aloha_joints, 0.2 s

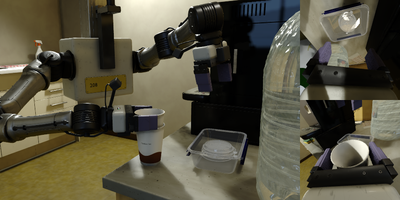R joints 53 47 -57 101 127 -18 121, 603 -130 893, 48 87 -1, 87 -48 -1, 94. L joints 103 -13 -94 15 89 -101 35, 700 25 987, 9 18 -98, -15 98 16, 94. Torso joints 153. Base. Camera 1168 -543 1086, -79 58 -20, 59 81 -2
[1.804, -0.224, -1.649, 0.267, 1.554, -1.755, 0.602, 1.00, 0.926, 0.819, -0.990, 1.763, 2.222, -0.320, 2.114, 1.00, 0.153, 0.000, 0.000, 0.000]

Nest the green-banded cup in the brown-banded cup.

[1.804, -0.217, -1.648, 0.284, 1.555, -1.756, 0.612, 1.00, 0.891, 0.859, -0.952, 1.794, 2.242, -0.339, 2.098, 1.00, 0.153, 0.000, 0.000, 0.000]
